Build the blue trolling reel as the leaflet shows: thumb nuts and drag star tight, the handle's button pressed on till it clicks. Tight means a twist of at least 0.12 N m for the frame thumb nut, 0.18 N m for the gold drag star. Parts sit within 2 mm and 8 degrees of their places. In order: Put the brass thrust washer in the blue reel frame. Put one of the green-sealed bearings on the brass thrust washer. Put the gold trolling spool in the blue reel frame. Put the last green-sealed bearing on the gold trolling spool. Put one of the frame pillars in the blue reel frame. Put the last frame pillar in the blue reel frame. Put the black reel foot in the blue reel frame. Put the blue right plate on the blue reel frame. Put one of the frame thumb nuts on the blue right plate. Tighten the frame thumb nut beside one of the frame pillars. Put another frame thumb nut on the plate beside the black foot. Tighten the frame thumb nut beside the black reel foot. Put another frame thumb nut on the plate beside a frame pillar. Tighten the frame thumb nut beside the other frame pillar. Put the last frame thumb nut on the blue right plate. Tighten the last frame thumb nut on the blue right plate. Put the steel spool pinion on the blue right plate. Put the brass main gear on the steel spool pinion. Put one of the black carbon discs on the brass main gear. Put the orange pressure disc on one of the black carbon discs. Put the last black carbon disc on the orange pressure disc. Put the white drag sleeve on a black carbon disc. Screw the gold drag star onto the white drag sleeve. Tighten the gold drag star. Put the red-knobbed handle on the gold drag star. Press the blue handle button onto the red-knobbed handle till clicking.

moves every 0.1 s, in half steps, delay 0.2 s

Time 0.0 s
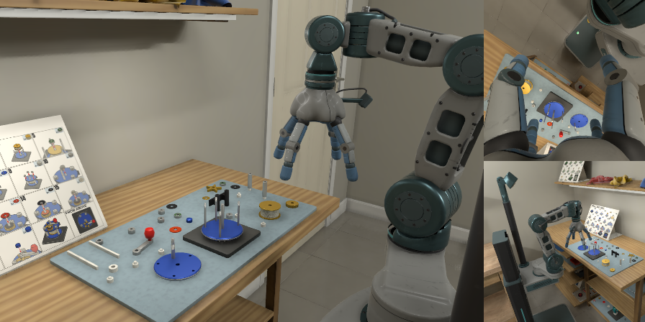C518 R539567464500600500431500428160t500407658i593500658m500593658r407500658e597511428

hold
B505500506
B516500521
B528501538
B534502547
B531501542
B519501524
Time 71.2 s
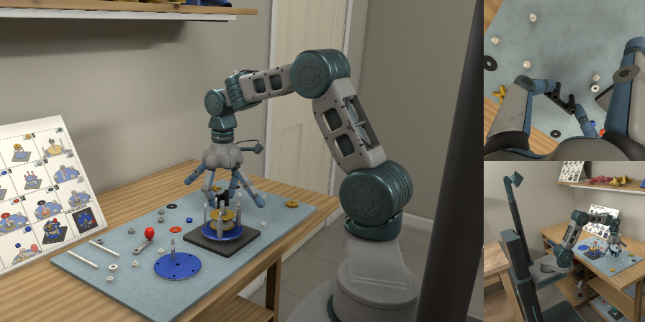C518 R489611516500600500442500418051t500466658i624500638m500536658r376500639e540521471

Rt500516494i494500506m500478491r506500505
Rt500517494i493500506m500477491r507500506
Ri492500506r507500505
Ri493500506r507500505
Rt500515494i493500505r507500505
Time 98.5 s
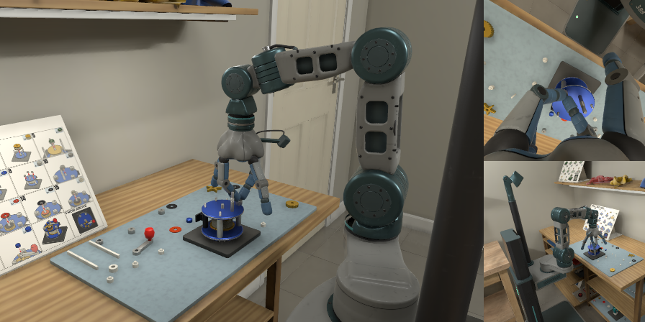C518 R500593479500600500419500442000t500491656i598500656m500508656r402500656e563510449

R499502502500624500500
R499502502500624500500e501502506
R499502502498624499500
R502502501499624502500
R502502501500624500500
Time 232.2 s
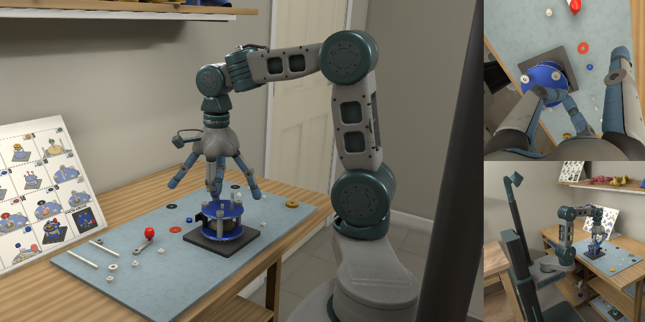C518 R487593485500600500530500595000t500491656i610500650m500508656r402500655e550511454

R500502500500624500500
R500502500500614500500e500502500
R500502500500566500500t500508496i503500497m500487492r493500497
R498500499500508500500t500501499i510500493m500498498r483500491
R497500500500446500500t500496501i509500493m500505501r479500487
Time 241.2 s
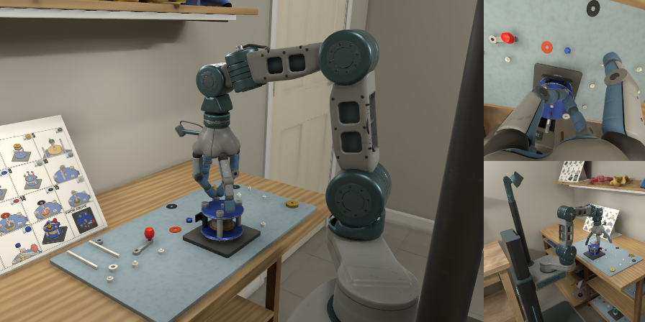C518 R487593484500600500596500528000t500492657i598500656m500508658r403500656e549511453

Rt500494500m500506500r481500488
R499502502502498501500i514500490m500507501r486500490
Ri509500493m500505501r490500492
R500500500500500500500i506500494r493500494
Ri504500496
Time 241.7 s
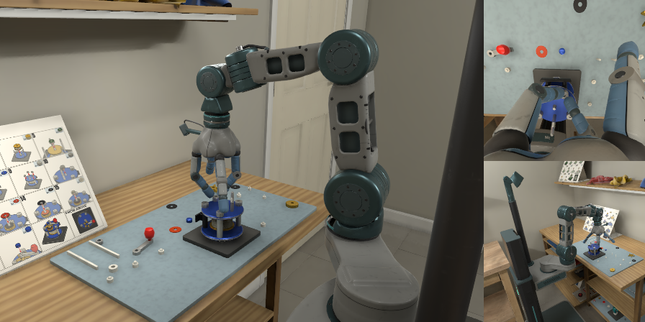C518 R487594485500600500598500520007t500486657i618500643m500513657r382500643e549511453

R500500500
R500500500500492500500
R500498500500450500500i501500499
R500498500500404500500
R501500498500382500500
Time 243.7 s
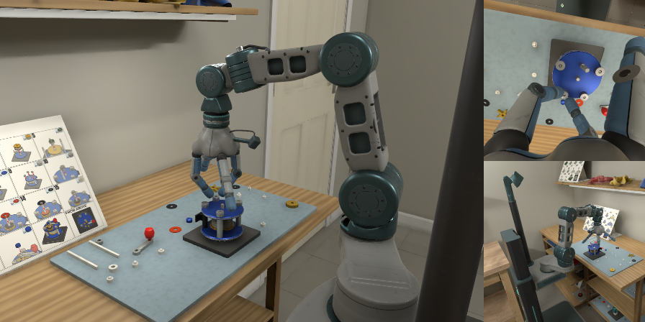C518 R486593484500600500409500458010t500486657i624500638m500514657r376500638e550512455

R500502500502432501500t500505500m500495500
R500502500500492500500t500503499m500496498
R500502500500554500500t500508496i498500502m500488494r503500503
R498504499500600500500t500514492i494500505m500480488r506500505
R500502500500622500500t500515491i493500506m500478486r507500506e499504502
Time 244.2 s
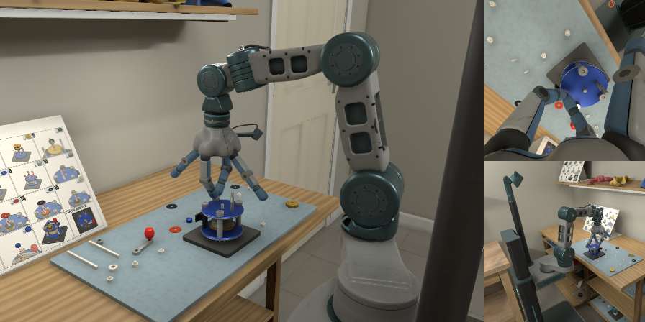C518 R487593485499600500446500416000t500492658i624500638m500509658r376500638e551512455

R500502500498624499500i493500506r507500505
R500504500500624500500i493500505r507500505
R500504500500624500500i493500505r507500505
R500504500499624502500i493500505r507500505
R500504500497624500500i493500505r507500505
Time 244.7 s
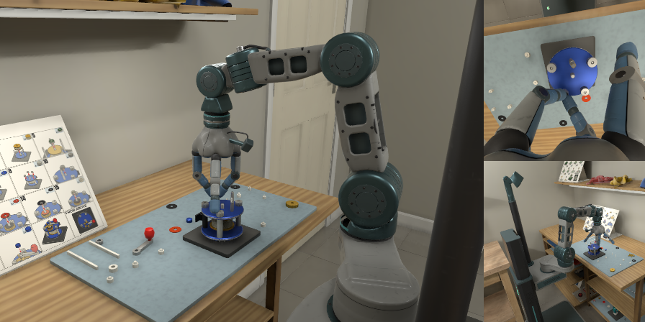C518 R487593484500600501400500508000t500492657i615500646m500508657r386500646e551512454

R500504500498624499500i493500505r507500504
R500504500500624500500i494500504r507500504
R500504500500624500500i497500502r508500504e502502501
R500504500499624502500i500500499r507500504
R500504500499624502500
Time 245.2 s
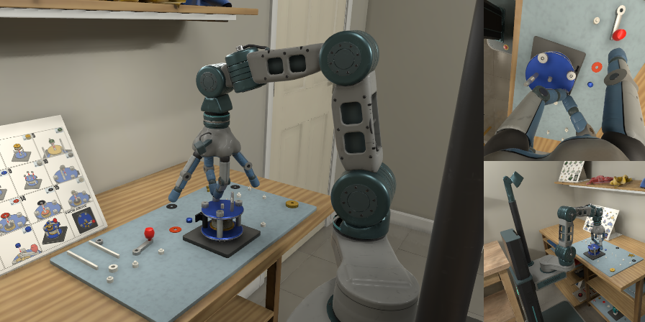C518 R487593484500600501464499593000t500492657i605500653m500508657r395500652e550512454

R500504500500624500500i500500499r504500502
R499504502498622499500i495500503
R499504502500622500500i492500504
R500504500500624500500
R500504500500616500500t500514492i497500502
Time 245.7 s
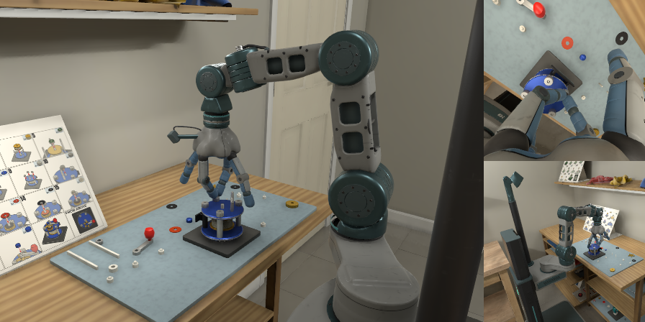C518 R487593484500600500568500573000t500492657i603500653m500508657r402500656e550512453

R500502500500568500500t500510494i506500497m500485490r493500497e502500504
R500502500500518500500t500501498i515500491m500496497r485500492
Rt500495500i515500491m500505500r480500488
Rt500494500i518500487m500506500
Rt500494501i514500489m500507501r487500490
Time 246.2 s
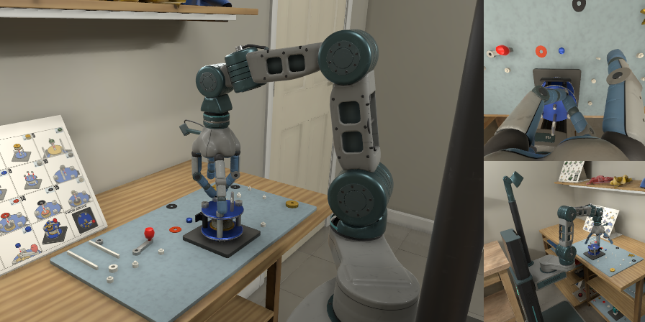C518 R487593484500600500598500519000t500491657i610500649m500508657r391500650e549511453

Rm500506501r491500493
Rt500499500m500502500r493500494
R500500500500472500500
R500500500500424500500m500499500
R500498500500390500500i501500499
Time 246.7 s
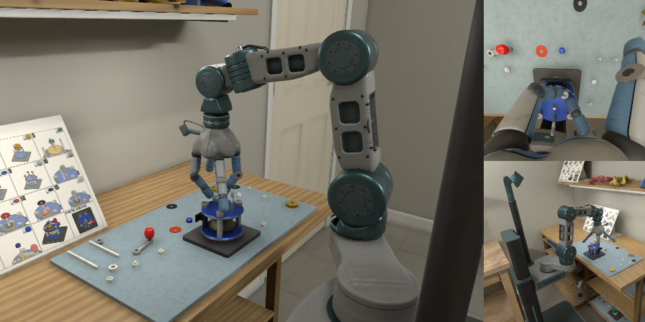C518 R487594484500600500598500522011t500485657i623500639m500515657r377500639e549511453

R500498500500380500500
R500500500500378500500
R500502500500378500500
R500500500500378500500
R500500500500376500500
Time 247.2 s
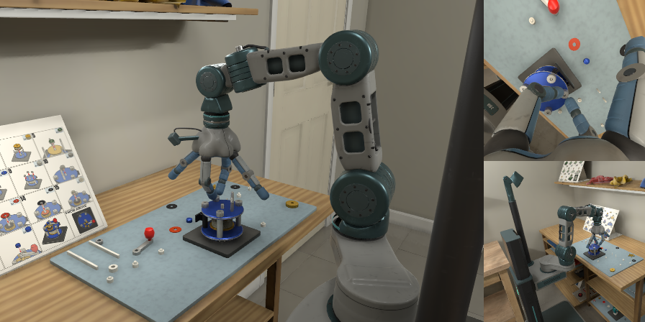C518 R487593484500600500534500594010t500486657i624500638m500514657r376500638e550511454

R500500500500376500500
R500500500500378500500
R500500500500378500500
R500500500500378500500
R500500500500378500500
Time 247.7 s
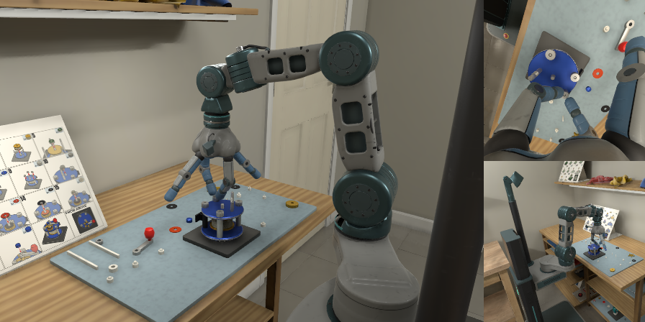C518 R487593484500600500430500572010t500486657i624500638m500514657r376500638e550512454

R500500500502378501500e505506504
R500500500502378501500
R500500500501378498500
R498500499501378498500t500504500m500495500
R498502499500378500500
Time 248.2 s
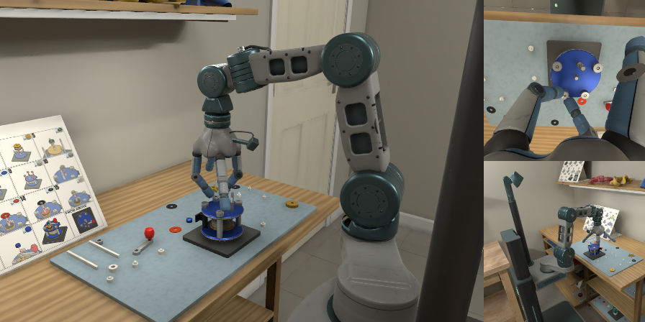C518 R487593485499600500405499468010t500486657i624500638m500514657r376500638e551513455

R502500501502408501500t500504500m500495500
Rt500505500m500495500
R500502500500522500500t500505500m500495499
R500502500500580500500t500503500m500497499
R500504500498614499500t500505497i498500502m500490495r501500501
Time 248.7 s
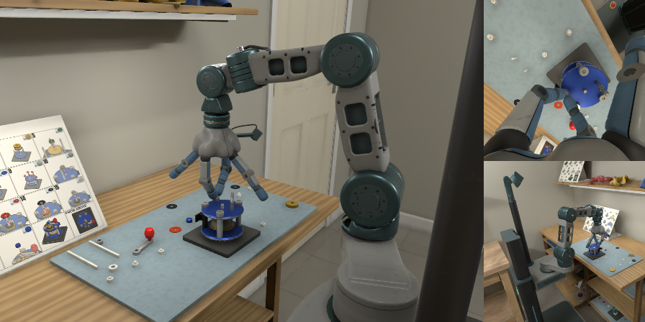C518 R486593484499600500450500413000t500490658i624500638m500510658r376500638e551513455

R500504500498624499500t500510494i495500505m500483490r504500504
R501504498498626499500t500514491i493500506m500478486r507500506e500502503
R501504498500626500500i493500506r507500506
R501504498500626500500i493500505r507500506
R498504499498626499500i493500505r507500505
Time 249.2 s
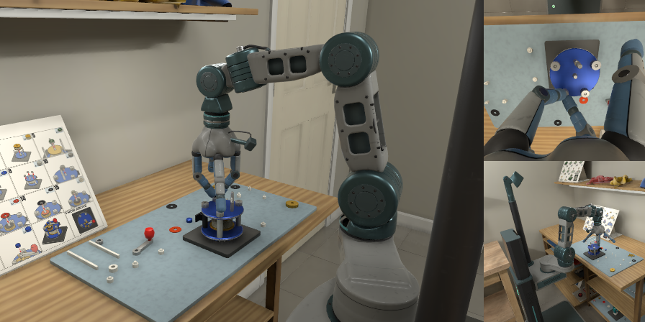C518 R487593485500600500400500497000t500492657i619500642m500508658r380500642e551512454

R498504499497624500500i493500505r507500505
R498504499499624502500i493500505r507500505
R498504499500624500500i493500505r507500505
R498504499500624500500i493500504r506500504
R498504499500626500500i494500504r503500501e499502502
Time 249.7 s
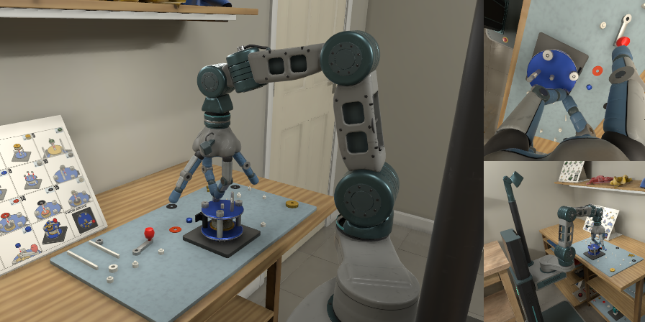C518 R487593485500600500464499593000t500492657i608500650m500508658r391500650e550512454

R497504500499626502500i496500502r499500499
R497504500499624502500i496500502r501500500
R497504500499624502500i499500500r505500503
R497504500500626500500i498500501
R499504502500626500500i497500501r505500503
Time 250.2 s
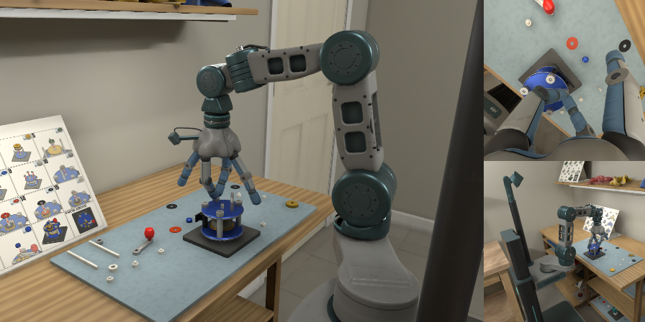C518 R487593484500600500568500574000t500492657i601500654m500508658r395500652e550511454

R499504502500596500500t500512493i499500500m500481488r501500500
R499504502499542502500t500505496i510500494m500490493r490500494
R499502502500506500500t500497499i515500491m500502498r486500491
Rt500495500i519500487m500506500r481500487
Rt500494501i516500488m500507501r484500488
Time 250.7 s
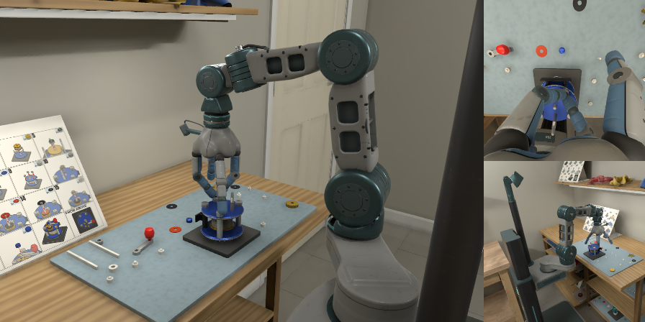C518 R487594484500600500598500519000t500491657i604500652m500508657r395500652e549511453

Rt500496501
Ri506500495m500502501
R500500500502492501500
R500500500500450500500i502500499
R500500500500404500500
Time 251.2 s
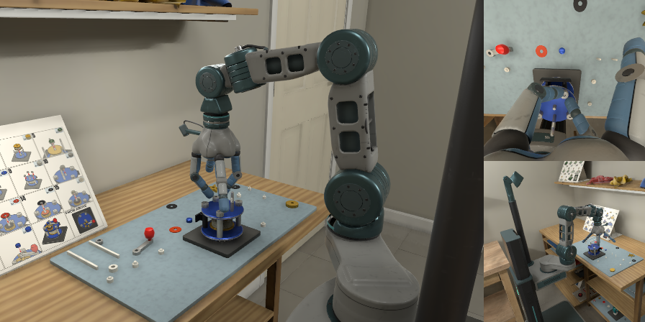C518 R487594484500600500598500520010t500486657i623500639m500514658r377500639e549511453

R500500500500382500500
R500500500500378500500
R500500500500378500500e505506506
R500500500500378500500
R502500501500378500500
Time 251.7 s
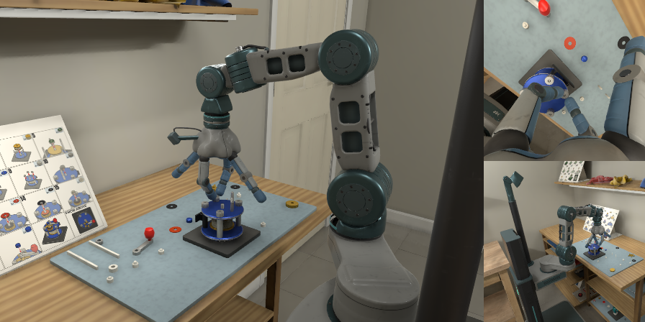C518 R487594484500600500545500590009t500486657i624500638m500514658r376500639e549511453

R500500500500376500500
R498500499500376500500
R500500500500378500500
R500500500500378500500
R500500500501378498500
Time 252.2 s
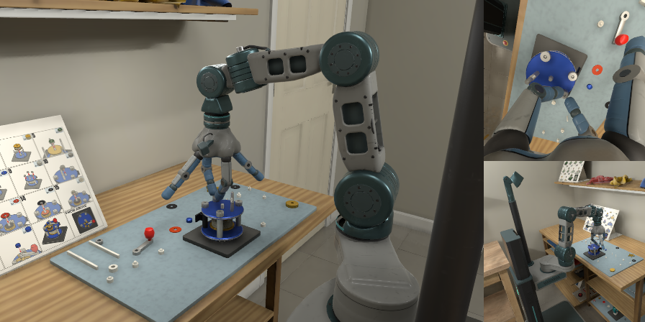C518 R487594484499600500438500579009t500486657i624500638m500514658r376500638e550512454

R500500500503378500500
R500500500500378500500
R500500500500378500500
R500500500500378500500t500505500m500494500
R498500499502378501500
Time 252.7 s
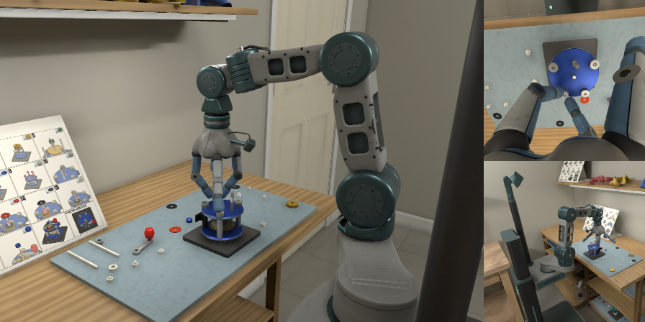C518 R487594485500600500402500479009t500486657i624500638m500514658r376500638e550512454

R500502500503386500500t500505500m500494500
R500502500501432498500t500505500m500500499
R500504500500492500500t500503499m500494497
R502504501500554500500t500508495i497500503m500486492r502500502e503504502
R501504498500600500500t500512492i494500506m500479488r506500505
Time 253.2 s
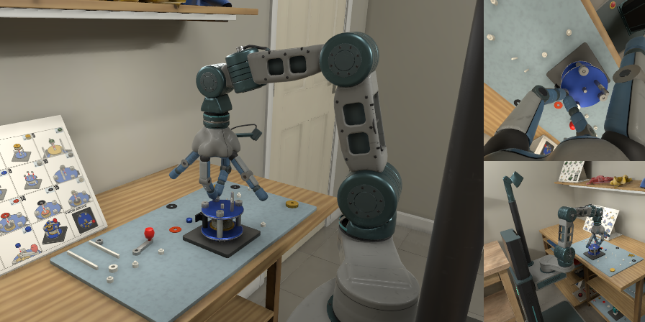C518 R486593485500600500452500412000t500491658i624500638m500510658r376500638e550512454

R501504498498622499500t500513492i493500506m500478487r507500506
R501504498498626499500i492500506r507500506
R501504498498624499500i493500506r507500505
R501504498500624500500i493500505r507500505
R501504498500624500500i493500505r507500505
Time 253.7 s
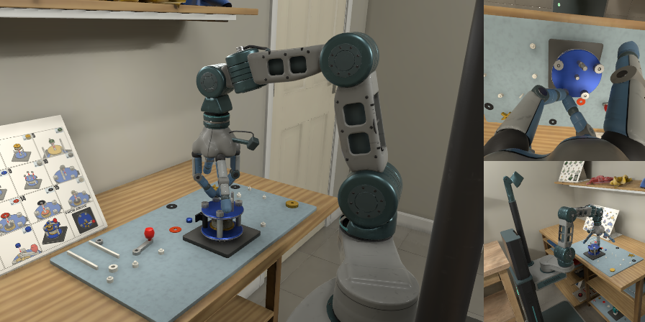C518 R486593485499600500401500486000t500491657i616500645m500508657r383500645e550512454

R501504498497624500500i493500504r507500505
R498504499497624500500i493500504r507500505e499502504
R498504499498624499500i494500504
R498504499500626500500i493500504r502500501
R498504499500626500500r497500498
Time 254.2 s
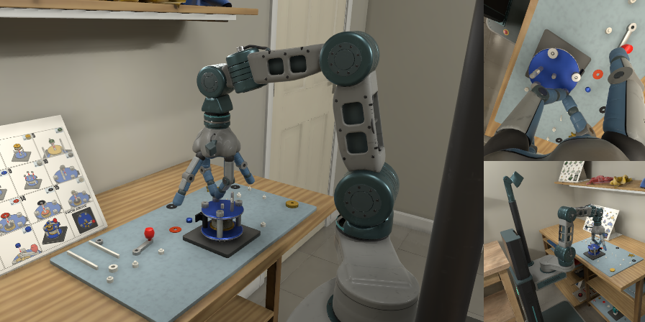C518 R487594485500600500444500583000t500491657i606500651m500508657r393500652e550512454

R498504499499624502500i498500501
R497504500499624502500i498500501r500500499
R497504500499624502500
R497504500500624500500e500502503
R497504500500624500500r506500503
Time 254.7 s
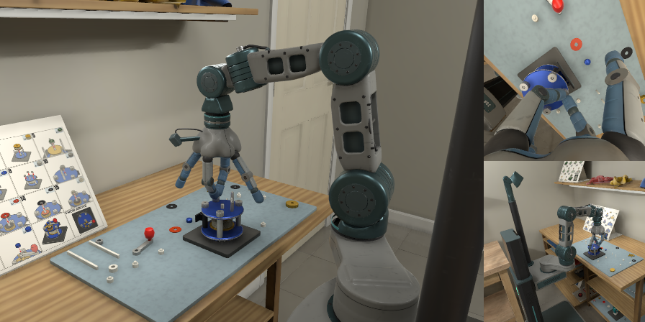C518 R487594484500600500550500587000t500491657i601500655m500508657r393500651e550511453

R497504500499616502500r507500504
R497504500499570502500t500509494i506500497m500485490r499500500
R499504502500520500500t500501498i516500489m500497497r487500492
Rt500496500i518500488m500505500r485500491
R498502503502498501500t500495501i515500490m500507501r486500490
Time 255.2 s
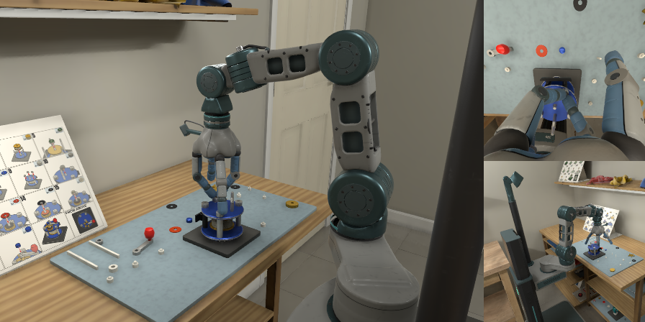C518 R487594484500600500598500519000t500491657i603500654m500508657r397500653e550511453

Rt500494501i512500491m500508501r488500491
Rt500495501m500507501
Rt500499500r494500495
R500500500500474500500i502500498m500500501
R500498500500426500500m500499500
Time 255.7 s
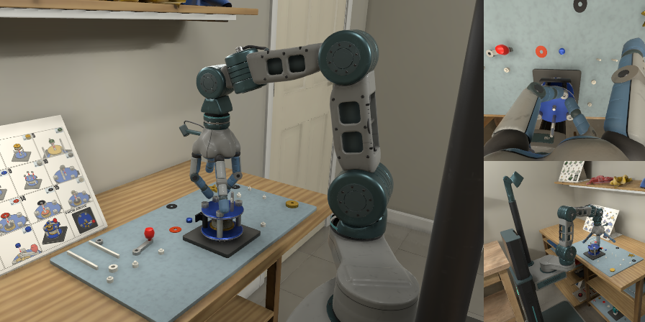C518 R487594485500600500598500520012t500485657i623500639m500515657r378500640e550511453

R500498500500390500500t500501500m500498500
R500498500500378500500
R500500500500378500500
R500500497500378500500
R500500497501376498500
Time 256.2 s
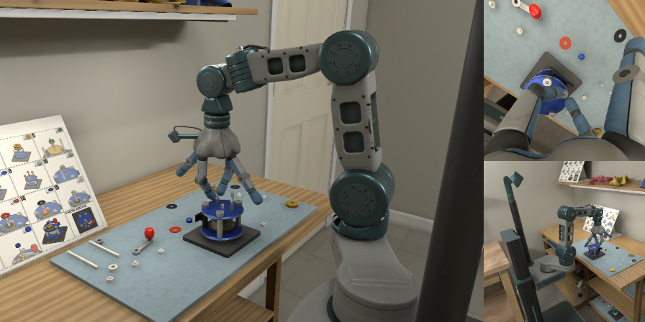C518 R487594485499600500554500584010t500486657i624500638m500514657r376500639e550511454

R500500500501376498500
R499500502500378500500
R500500500500378500500
R500500500500378500500
R500500500500378500500
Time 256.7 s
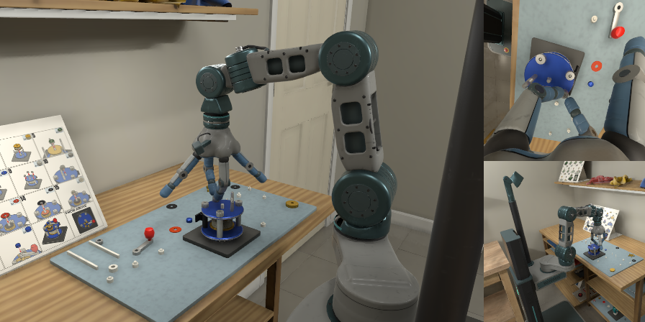C518 R487594485500600500448500585009t500486657i624500638m500514657r376500639e550512454

R500500500500378500500
R500500500500378500500e505506504
R500500500502378501500
R500500500502378501500
R498500499501376498500t500505500m500495500
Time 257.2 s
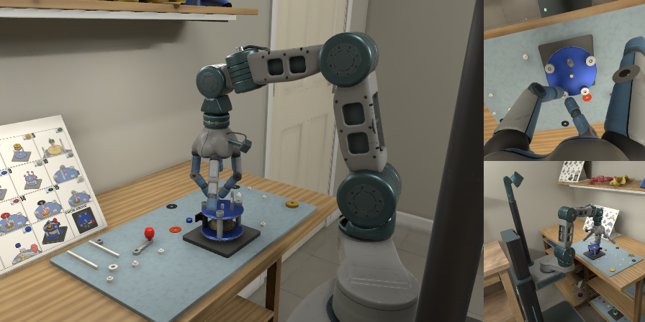C518 R486594485500600500400500490009t500486657i624500638m500514657r376500639e550512455

R500502500501378498500
R500502500500408500500t500505500m500495500
R500502500502460501500t500505500m500495500
R500504500500520500500t500503499m500495498
R500504500500572500500t500508495i498500502m500487493r502500502
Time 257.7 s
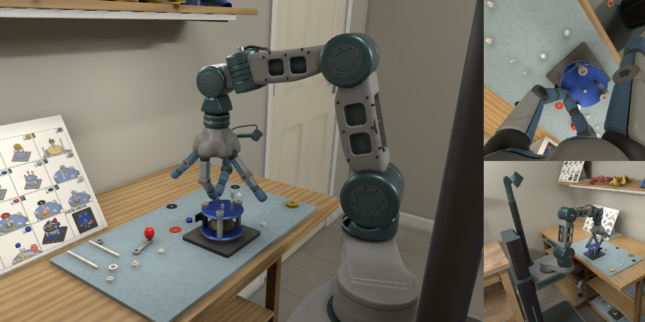C518 R487594485500600500452500413000t500490658i624500638m500510658r376500639e550513455

R500504500500602500500t500513492i494500505m500480488r506500505
R500504500500610500500t500515491i493500506m500478486r507500506
R500504500498612499500i493500506r507500506
R500502500498612499500i493500505r507500505e499504504
R500502500500610500500i493500505r507500505
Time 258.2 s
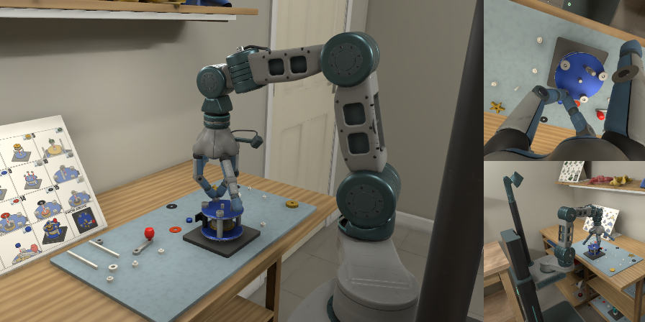C518 R487594485499600500406499465000t500492657i618500643m500508657r382500643e551512454

R501502498500610500500i493500505r507500505
R500502500499610502500i493500505r507500505
R500502500499610502500i493500505r507500505
R498502499500610500500
R498502499498608499500i498500501r501500501
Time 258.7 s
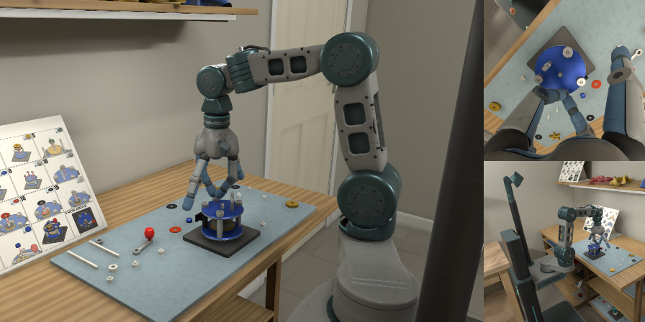C518 R487594485499600500420499560000t500492657i609500650m500508657r391500650e551512454

R498502499499608502500i502500498r497500498
R498502499499608502500
R498502499500608500500i499500500
R497502500500608500500i494500503e500502503
R499502502500584500500
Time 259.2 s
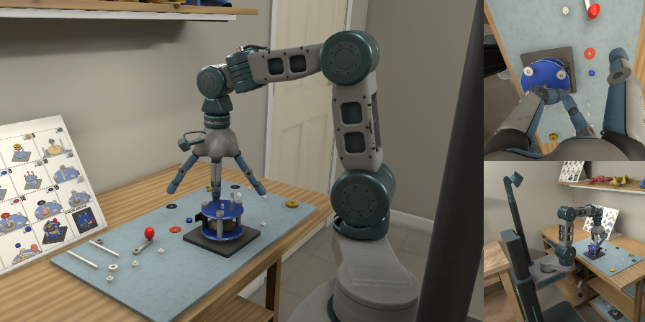C518 R487594484500600500507500600000t500492657i607500651m500508657r392500651e550512454

R499502502499542502500i493500503
Ri495500503
hold
hold
R499502502500548500500t500521487m500470479r499500499
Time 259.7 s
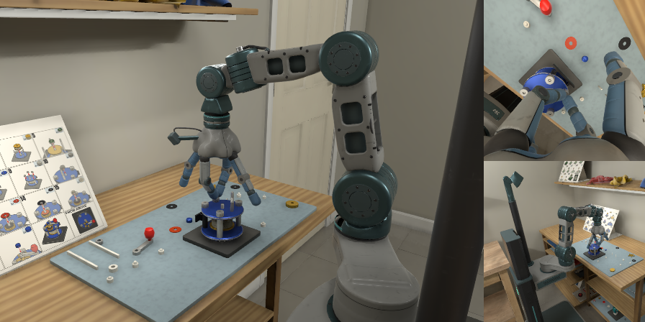C518 R487594484500600500553500585000t500492657i599500655m500508657r391500651e550512454

R499502502500590500500t500523485i500500499m500467475
R499502502500570500500t500524484i501500499m500466474
R499502502502528501500i500500499
Ri499500500
hold
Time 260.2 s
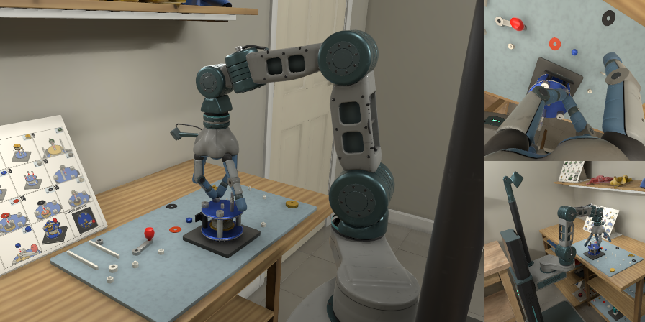C518 R487594484500600500583500555000t500492657i598500655m500508657r391500650e549512454

hold
R499506502500524500500
R499510502500546500500
R499510502500558500500
R500510500499556502500
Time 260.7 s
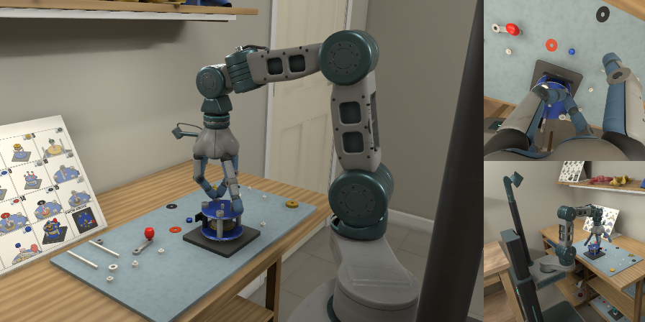C518 R487594484500600500589500545000t500492657i597500656m500508657r391500650e550511453

R500510500499536502500
hold
hold
hold
R500506500
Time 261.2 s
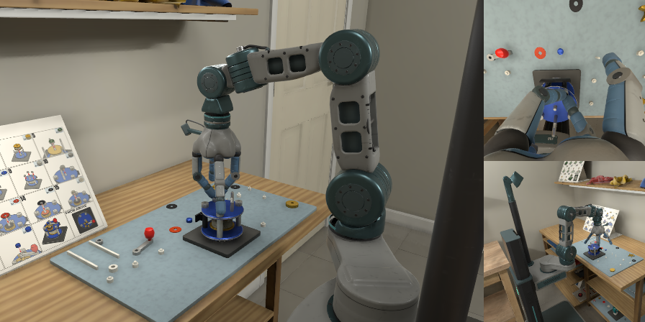C518 R487594485499600500599501515000t500492657i597500656m500508657r391500650e550511453

R500502500t500523484i501500500m500467474
Rt500516489i507500497m500475482r496500497
Rt500503496i517500490m500493494r490500493
Rt500493500i520500488m500506500r491500493
Rt500492501i519500487m500509501r494500495
Ri514500489m500510502r495500495
Rt500497501m500509502r494500494
